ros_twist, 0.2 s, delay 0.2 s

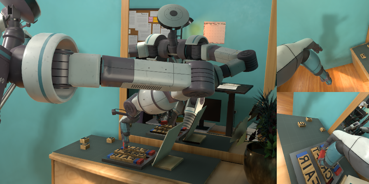R 627 -280 96, 0 1 -100, 90 43 0, 23, tips 21 26 153, 22 86 154, 9 54 81. L 703 304 485, 0 0 -100, -100 0 0, 119, tips 22 14 152, 30 -130 154, 6 -130 154. Camera -969 -748 649, 95 24 -17, 25 -97 3

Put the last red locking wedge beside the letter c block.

right_twist: {linear: {x: -0.043, y: -0.215, z: -0.005}, angular: {x: 0.01, y: 0.02, z: -1.15}}
right_gripper: {position: 0.008}
right_thumb: {thumb_x: 0.000, thumb_y: 0.000, thumb_z: 0.000}
right_index: {index_x: 0.000, index_y: 0.000, index_z: 0.000}
right_middle: {middle_x: 0.000, middle_y: 0.000, middle_z: 0.000}
left_twist: {linear: {x: -0.001, y: 0.000, z: 0.000}, angular: {x: 0.00, y: 0.00, z: 0.00}}
left_gripper: {position: 0.119}
left_thumb: {thumb_x: 0.000, thumb_y: 0.000, thumb_z: 0.000}
left_index: {index_x: 0.000, index_y: 0.000, index_z: 0.000}
left_middle: {middle_x: 0.000, middle_y: 0.000, middle_z: 0.000}
